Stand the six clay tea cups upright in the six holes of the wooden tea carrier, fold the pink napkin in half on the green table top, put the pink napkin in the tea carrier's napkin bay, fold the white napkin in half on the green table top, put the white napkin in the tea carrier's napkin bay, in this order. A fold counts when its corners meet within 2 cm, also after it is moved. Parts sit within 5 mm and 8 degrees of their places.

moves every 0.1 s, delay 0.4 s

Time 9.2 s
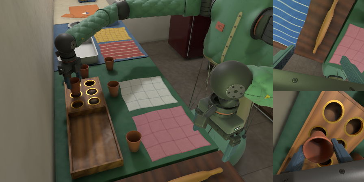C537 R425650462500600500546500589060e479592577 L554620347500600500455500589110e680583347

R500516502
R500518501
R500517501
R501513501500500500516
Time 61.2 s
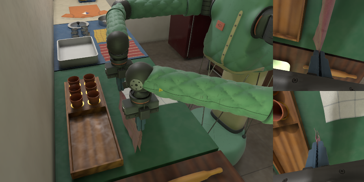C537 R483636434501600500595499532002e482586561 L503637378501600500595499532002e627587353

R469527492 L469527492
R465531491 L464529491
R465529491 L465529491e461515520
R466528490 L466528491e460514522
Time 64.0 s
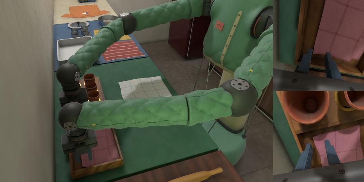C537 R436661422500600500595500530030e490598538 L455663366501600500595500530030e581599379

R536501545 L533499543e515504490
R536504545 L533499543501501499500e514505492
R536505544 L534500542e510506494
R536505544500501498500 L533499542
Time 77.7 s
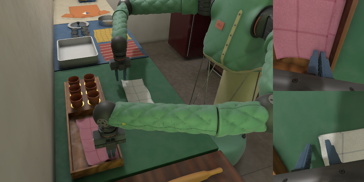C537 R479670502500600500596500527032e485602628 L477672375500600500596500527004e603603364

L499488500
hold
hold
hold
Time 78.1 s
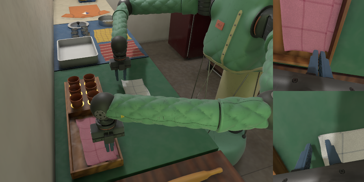C537 R479670502500600500596500527032e485602628 L476662375500600500596500527004e603599364

L503494509
L506490518500500500528e494498503
L509487531e496496502
L513486543e496498502
L515490550500501500500e495502503
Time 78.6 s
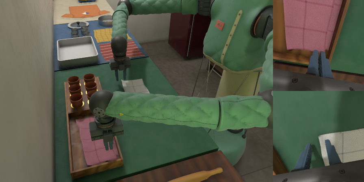C537 R479670502500600500596500527032e485602628 L476661375500600500596500527004e603598364

L516497553e494505504
L515501553500500500500e493508505
L515502554e491508506
L516502554e489507507
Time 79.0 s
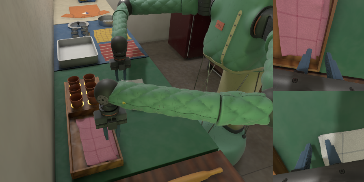C537 R479670502500600500596500527032e485602628 L479657387500600500596500527032e604596363

L516503553e487506508
L515506552
L514512550
L513519543
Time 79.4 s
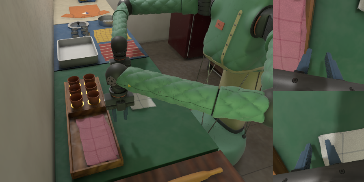C537 R479670502500600500596500527032e485602628 L486657411500600499596500526032e603597363

L511523535
L508520525
L506515517
L504508508
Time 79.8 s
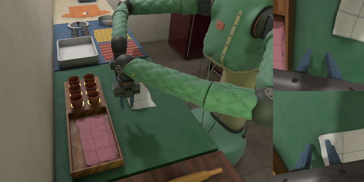C537 R479670502500600500596500527032e485603628 L492660433500600499596500526032e599600366

hold
L501498500
hold
hold
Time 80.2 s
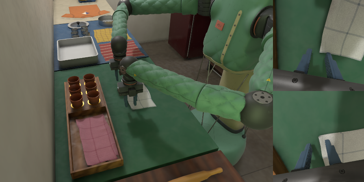C537 R479670502500600500596500527032e485603628 L494668444500600499596500526032e596605369

hold
L501498499
L501498498
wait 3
R501504500 L501504500
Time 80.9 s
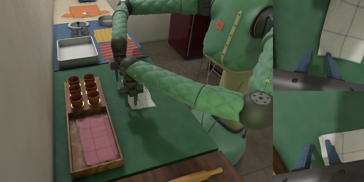C537 R479670502500600500596500527032e485603628 L495670445500600500596500526032e595606369

R501509500 L501510500
R501512500 L501513500e498508503
R501510499 L501512500e496506504
R501506500 L501506500
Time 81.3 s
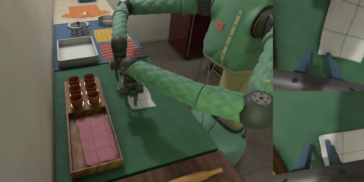C537 R479670502500600500596500527032e485603628 L495670445500600500596500526032e596606369

R502501500501501500484 L501502500500500500484
R503500501 L503500500
R504499500500500501468 L504499501500500500468
R503499501 L504500501
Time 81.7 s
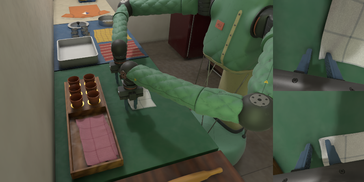C537 R479675502500600500596500527032e485605628 L495675445500600500596500526032e595607370

R503499501 L504500501
R503500501500499500500 L504503499500499500500
R502500500500498500500 L501504498
L500504498500499501500
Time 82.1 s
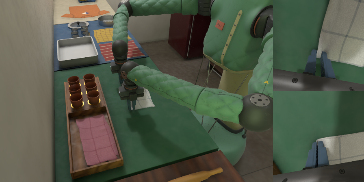C537 R480675502500600500596500526002e485605627 L495675445500600500596500526005e596608370

hold
hold
R501492496 L501497495
R501483492e496493489 L501488492
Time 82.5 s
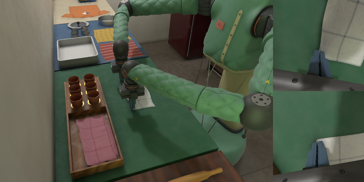C537 R481675503499600500596501528002e485605628 L496674446500600500596500527001e596607369

R501469486e494487485 L501474488
R502457482e493485481 L501461484
R503451477500501500500e492484475 L501453478500500500500
R502453474e492484471 L502454474
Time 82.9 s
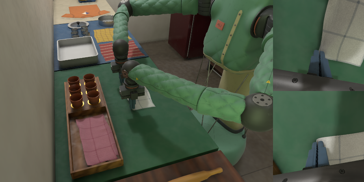C537 R480674502500600500596500528002e485605627 L496673444500600500596500528001e597607369

R500457468e491483462 L501458468
R500463462 L501464462
R500471455 L501471456e515487491
R500476452500499500500 L501475452
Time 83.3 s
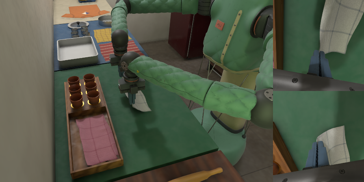C537 R481657493500600500596500527002e483598621 L496657437500600500596501527001e600600366

R501483451 L502482451499499500500
R500486449500499500500 L502486450
R499486448 L501485449500499500500
R500487449499499501500 L501486450500499500500e511494495
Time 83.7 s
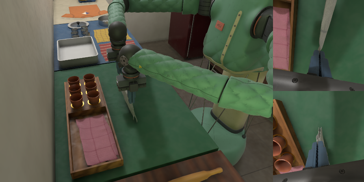C537 R480642476500600501596500527002e480590605 L496643419500600500596500528001e607592361

R500487451499498501500 L501487451
R500487455 L501486455499499500500
R500490467 L501489467
R499495480 L500494481499499500500
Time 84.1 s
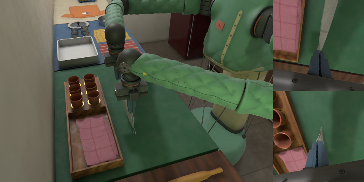C537 R480637454500600501596499529002e479587582 L497638397500600500596500529001e616590357

R493501490 L494501491
R486509495 L487508495
R477519494 L477519494
R470526491 L470526492e468512515
